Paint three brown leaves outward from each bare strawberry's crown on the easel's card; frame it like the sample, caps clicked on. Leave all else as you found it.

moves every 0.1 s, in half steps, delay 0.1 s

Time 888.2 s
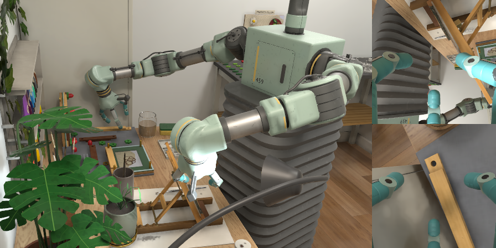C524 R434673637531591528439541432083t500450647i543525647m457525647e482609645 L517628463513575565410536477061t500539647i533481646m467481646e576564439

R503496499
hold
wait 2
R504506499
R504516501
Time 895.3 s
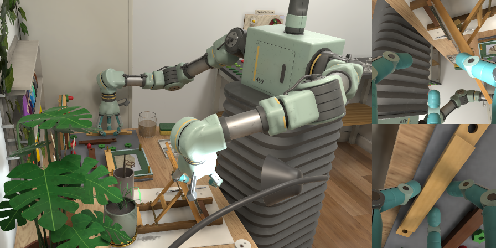C524 R427681623500600499521499402036t500473647i522513646m478513646e493625648 L517628463513575565410536477061t500539647i533481646m467481646e576564439

R504496499t500501499i496498500m504497500
R504490499t500500499i501500500m504497500
R504480499m504497500
R504456499t500503499i499499499m501499499
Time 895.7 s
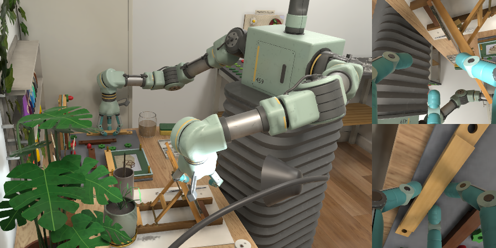C524 R427681622500600499521499402031t500473647i520512646m482511647e494625648 L517628463513575565410536477061t500539647i533481646m467481646e576564439

R506438494500504500500t500507498i493496498m504497497
R520436477500518500500t500509497i490494496m506495496e491480510
R535452457500532500500i493495497
R551472432500548500500i497496499
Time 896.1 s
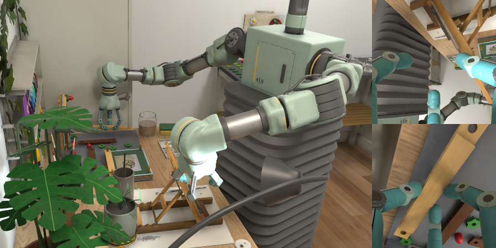C524 R428673621500600499518499402027t500475646i516511645m485511645e492621651 L517628463513575565410536477061t500539647i533481646m467481646e576564439

R559484420500558500500i500496500
R566490414500564500500m502494499
R566492412498566499500i499495499e494504486
R566492412498566499500e490506478
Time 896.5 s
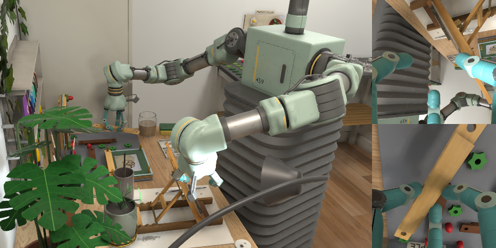C524 R437670609499600500487500401025t500475646i515511645m486510645e493620652 L517628463513575565410536477061t500539647i533481646m467481646e576564439

R567492410498566499500e486508470
R567492410500566500500i500495499m501493498e481504467
R566492412500566500500e479504462
R566492412498566499500e478504457
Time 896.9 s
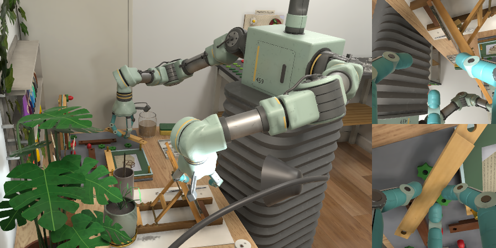C524 R449669593499600500449499414025t500475646i515510645m486510646e491620649 L517628463513575565410536477061t500539647i533481646m467481646e576564439

R566492412498566499500e476506450
R566492412498566499500e476506444
R566492414500566500500e473506439
R562496417500562500500i501495499m500494498e477506436
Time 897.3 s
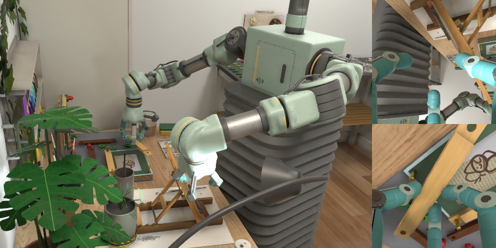C524 R460668578499600500420499440025t500474647i515510645m486510645e487621642 L517629463513575565410536477061t500539647i533481646m467481646e576564439

R556500425500556500500e482508439
R537500451498538499500
Ri496497498m504496498
hold
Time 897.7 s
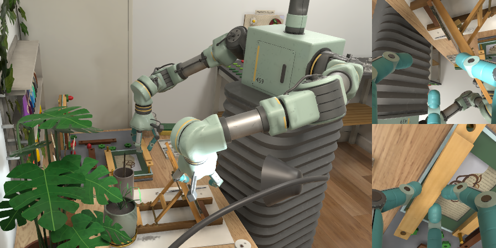C524 R469668564499600500405499470025t500474647i516510645m486510645e484622632 L517628463513574565410536477061t500539647i533481646m467481646e576564439

hold
R502498501
hold
R502500501499498497500
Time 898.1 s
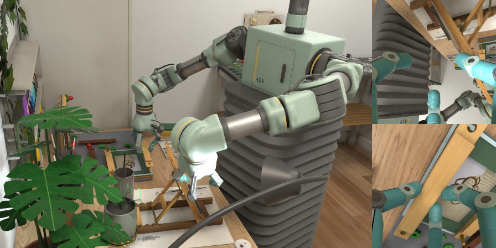C524 R470668564499600500404499472024t500474646i514510645m487510645e484622632 L517628463513575565410536477061t500539647i533481646m467481646e576564439

R498504506494496492500
R497508510491496489500
R497510510i498495498
R500510506496498494500
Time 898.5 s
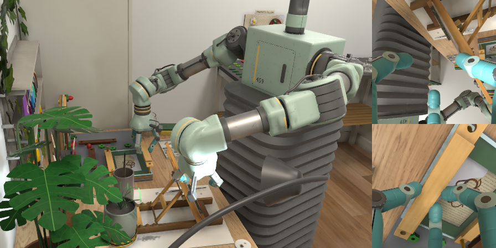C524 R470670564504600496405503470024t500474646i514510645m487510645e485623633 L517629463513574565410536477061t500539647i533481646m467481646e576564439

R501510503
R502508501
Ri498497499
hold
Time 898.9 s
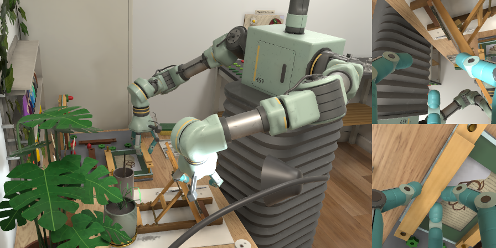C524 R469671565506600495405504469023t500474646i513510644m488510644e486624634 L517628463513574565410536477061t500539647i533481646m467481646e576564439

hold
hold
hold
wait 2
R501498503
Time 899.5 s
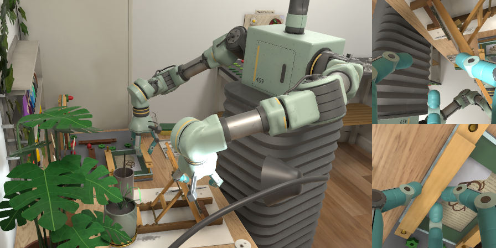C524 R469672565506600495405504469023t500474646i513510644m488510645e487624634 L517628463513574565410536477061t500539647i533481646m467481646e576564439

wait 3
R502504501503500499500
R502510501505500497500
R502518501
R502520501
R503520503
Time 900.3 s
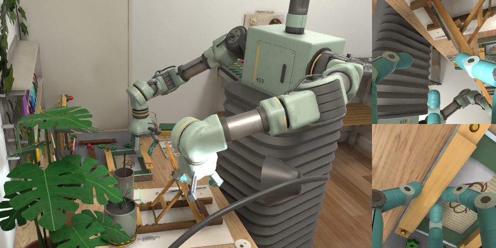C524 R469674565507600497405506470023t500475646i513511644m488510645e486625633 L517628463513574565410536477061t500539647i533481646m467481646e576564439

R503518503
R503512503
hold
Rt500507498i498495498
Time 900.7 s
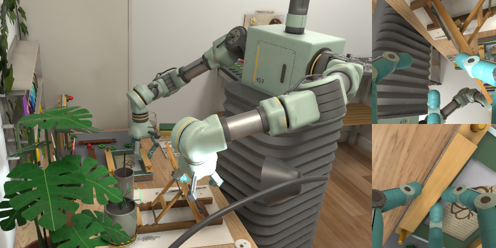C524 R469677565507600497405506470022t500475646i513511644m488510644e488627633 L517628463513574565410536477061t500539647i533481646m467481646e576564439

hold
hold
Rt500503499i499498500m501498500
Rt500500499i500500501m500500501
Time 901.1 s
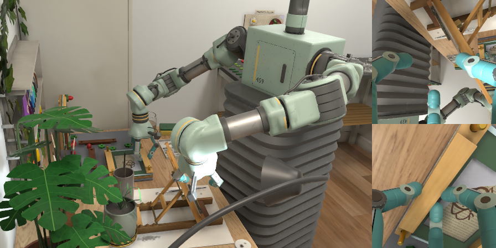C524 R469677565507600497405506470022t500475646i513511644m488510644e488627633 L517628463513574565410536477061t500539647i533481646m467481646e576564439

Rt500498500i502501500m499501500
Rt500497500i503501500m497501500
Rt500496500i504501500m496501500
Rt500494500i510504501m488504501
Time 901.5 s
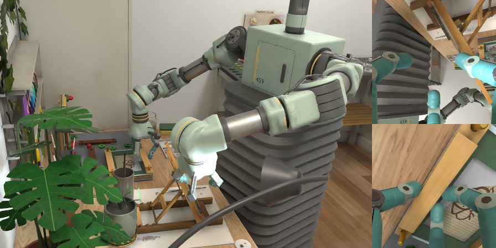C524 R469678565507600497405506470026t500473646i514512645m488512645e488627633 L517628463513574565410536477061t500539647i533481646m467481646e576564439

Rt500497500i510503501m488504501
Ri509503501m490503501
Ri505501501m494501501
Rm495501501
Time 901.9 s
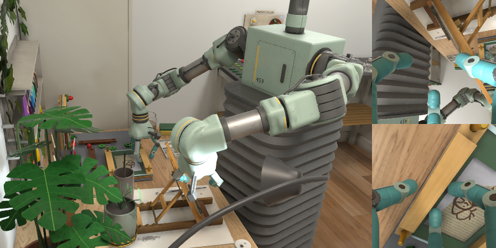C524 R469677565507600497405506470043t500468646i524515646m477515645e488627633 L517628463513574565410536477061t500539647i533481646m467481646e576564439

hold
Ri501500500m496501501
R502490501m496501502
R499474502m496501502e490492497
R486460510500498500500e487482502
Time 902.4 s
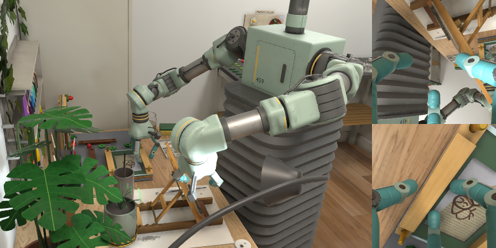C524 R469677565507600497405506470047t500468646i527516647m472516647e488627633 L517628463513574565410536477061t500539647i533481646m467481646e576564439

R464454526499492502500m501500500
R437462545499484502500
R415474561501476504500
R402484569501474504500m501500499e495486515
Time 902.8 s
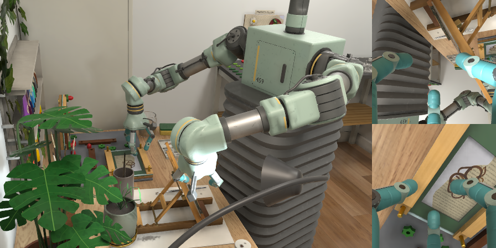C524 R462670570506600497407505464048t500468646i527516647m472516647e486622635 L517628463513574565410536477061t500539647i533481646m467481646e576564439

R398488574501472504500e498492508
R398488574501472504500e496496501
R398488574500472506500e492492493
R396488574500472506500e488492486
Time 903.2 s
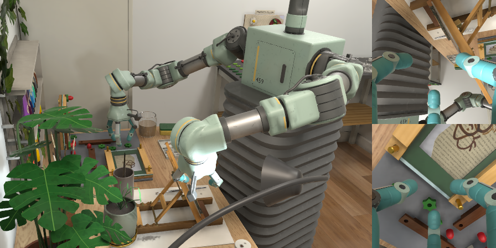C524 R444668583504600498414503449047t500468646i527516647m472516647e485620638 L517628463513575565410536477061t500539647i533481646m467481646e576564439

R396488574502472507500e485490476
R399488572502472507500e479488468
R402490569502472507500e475484460
R420502558501476504500
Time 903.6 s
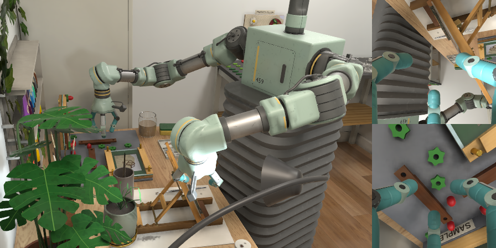C524 R425667596502600499424501435047t500468646i527516647m472516646e483618636 L517628463513575565410536477061t500539647i533481646m467481646e576564439

R448522536501484504500
R477530518
R494522504
hold
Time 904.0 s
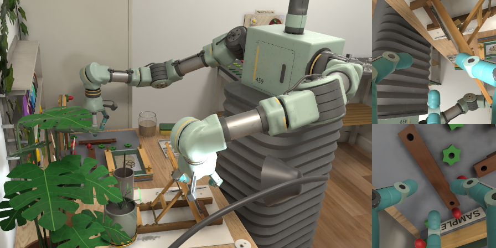C524 R416671602500600499430500429047t500468646i527516646m472516646e480617631 L517629463513575565410536477061t500539647i533481646m467481646e576564439

hold
hold
hold
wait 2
R505494497
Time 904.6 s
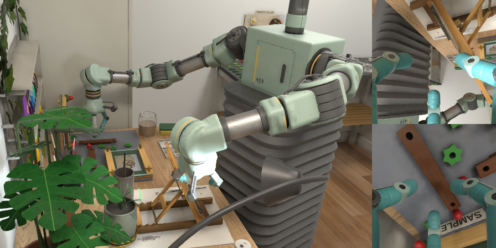C524 R416672602500600500430499429047t500468646i527516646m472516646e481617631 L517628463513575565410536477061t500539647i533481646m467481646e576564439

hold
hold
hold
R504514501
R501530503
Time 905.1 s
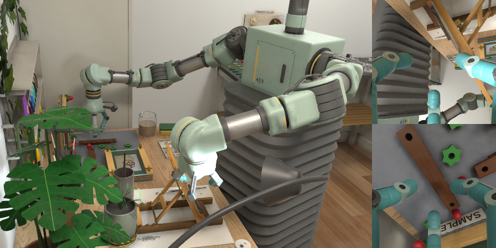C524 R416671602500600500430499429047t500468646i527516646m472516646e481617631 L517628463513575565410536477061t500539647i533481646m467481646e576564439

R504540501
R502536501
R504530501
R504528499
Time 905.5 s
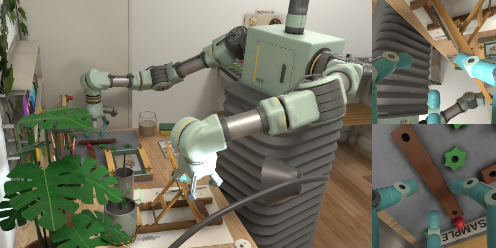C524 R416677602500600500430500429047t500468646i527516646m472516646e481619630 L517628463513575565410536477061t500539647i533481646m467481646e576564439

R504516499
hold
hold
Rt500504500i497498500m503498500
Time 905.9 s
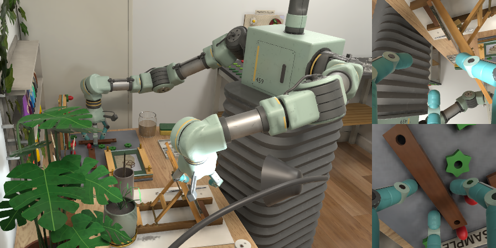C524 R416682602500600500430499429047t500468646i527516646m472516646e482621629 L517628463513575565410536477061t500539647i533481646m467481646e576564439

R502498501t500505500i496498500m504498500
Rm504498500
Rt500505500i496498500m504498500
Rt500505500i496497500m504498500
Rt500506500i496497500m504498500
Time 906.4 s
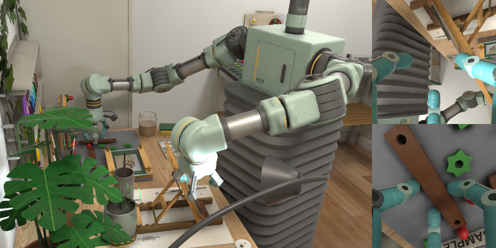C524 R416681602500600500430500429039t500472647i523514647m477514646e482620629 L517628463513575565410536477061t500539647i533481646m467481646e576564439

Rt500506499i498499500m504497500
Rt500507499i500501500m499500500
Rt500507499
hold
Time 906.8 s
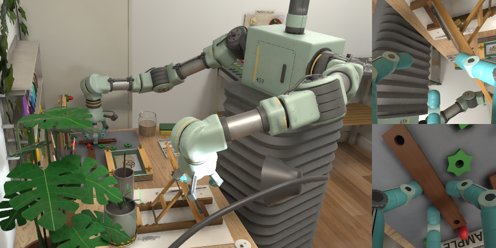C524 R416681602500600500430500429033t500476647i522512647m479511647e482620629 L517628463513575565410536477061t500539647i533481646m467481646e576564439

Rt500501499i497498499m502499499
Rt500504498i493495497m507497498
Rt500506497i489493496m510495497
Rt500507497i490494496
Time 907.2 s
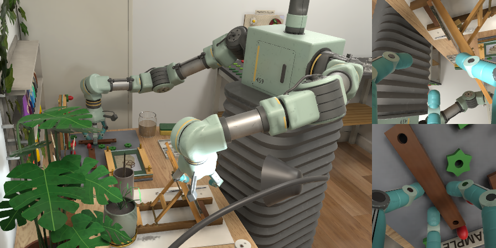C524 R416681602500600500430500429032t500478647i522513647m479511646e482620629 L517628463513574565410536477061t500539647i533481646m467481646e576564439

Ri490495497m506498498
Rm504501499
Rt500504499m504502499
hold
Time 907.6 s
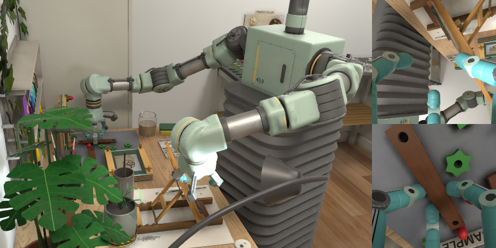C524 R416682602500600499430499429027t500480645i522512647m482508645e482620629 L517628463513574565410536477061t500539647i533481646m467481646e576564439

R502496501
R502486501i491494496m505502498
R504470499
R504444499
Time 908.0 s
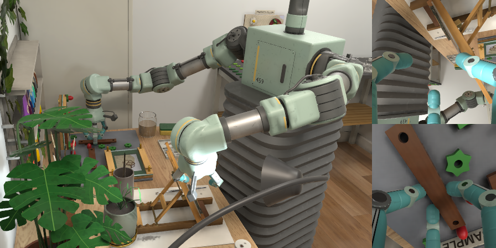C524 R416681602500600499430499429027t500481646i522513647m483508645e482620629 L517628463513575565410536477061t500539647i533481646m467481646e576564439

R512426495i491493496m505503499
R536428478
R566446458
R596466438500498500500
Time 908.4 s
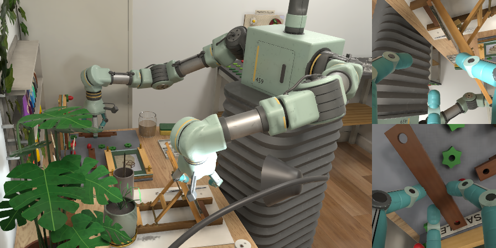C524 R417671601499600499430499429027t500481646i523513647m483509645e481618632 L517628463513574565410536477061t500539647i533481646m467481646e576564439

R609474430
R617480424i490495496m504498498e515510519
R614484427499498497500e510510509
R592504443
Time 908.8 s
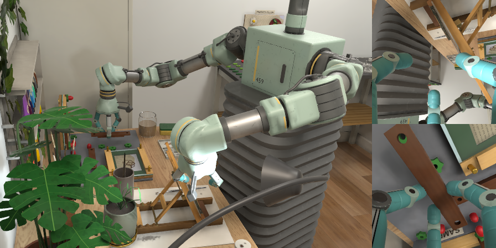C524 R434666590498600500430499428027t500481646i523513647m483509645e485619639 L517628463513574565410536477061t500539647i533481646m467481646e576564439

R560520463
R531524481
Rt500504498i491493496m505501499
hold
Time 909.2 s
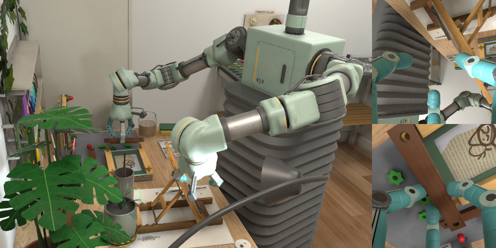C524 R447668582499600499431499428026t500481646i522513647m483508644e487622640 L517628463513574565410536477061t500539647i533481646m467481646e576564439

hold
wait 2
R502498501
R499498502i491493496m505502499
hold
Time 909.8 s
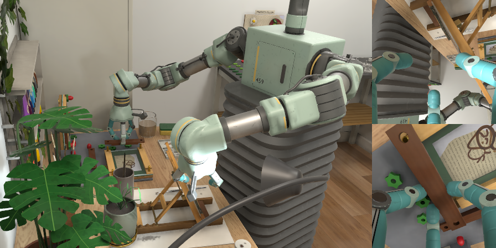C524 R447669582500600499431499428026t500481645i522513647m483508645e487622639 L517628463513575565410536477061t500539647i533481646m467481646e576564439

hold
hold
R504502501498498499500
R503506503496498499500
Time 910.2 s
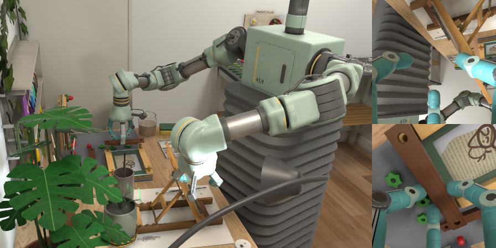C524 R447669582500600499431499428026t500481645i523513647m484508645e487622639 L517628463513575565410536477061t500539647i533481646m467481646e576564439

R501512503494498498500
R501512504492498498500
R501510503
R502508501
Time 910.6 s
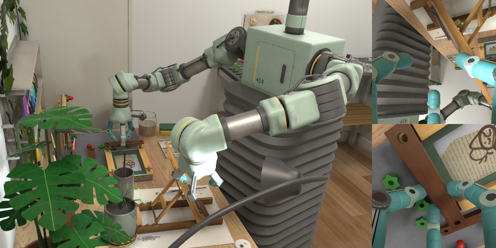C524 R447671582501600495432498427026t500481645i523513647m484508645e488624640 L517628463513574565410536477061t500539647i533481646m467481646e576564439

R503508499
R503508499t500503499i491492496m506502499
hold
hold
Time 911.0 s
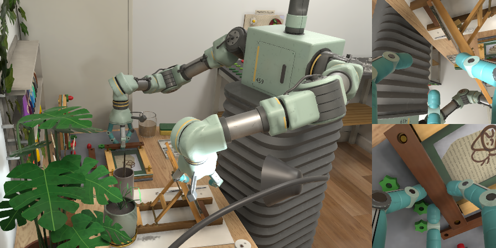C524 R446673582502600495432497427026t500481645i523512647m484509645e489625640 L517628463513574565410536477061t500539647i533481646m467481646e576564439

Ri489495496m503498498
hold
hold
R502502501i490494496m503501499
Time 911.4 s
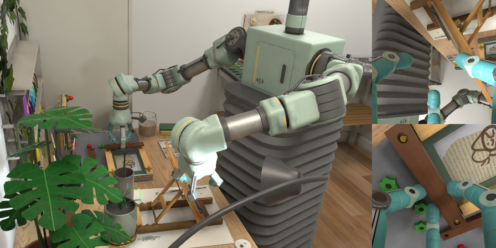C524 R447674582502600495432497427025t500481645i523513647m484507644e489625640 L517628463513574565410536477061t500539647i533481646m467481646e576564439

R502506501
R501512503
R501512503
R501514503e508516488
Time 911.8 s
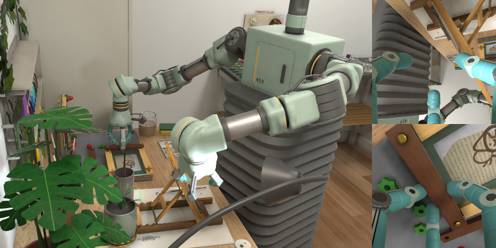C524 R446675582502600495432497426025t500481645i523513647m484507644e490626640 L517628463513574565410536477061t500539647i533481646m467481646e576564439

R501512503
Ri491493496m503502500
R501502503500500500500t500502499i492493497m502503500
Ri493494497m501504500
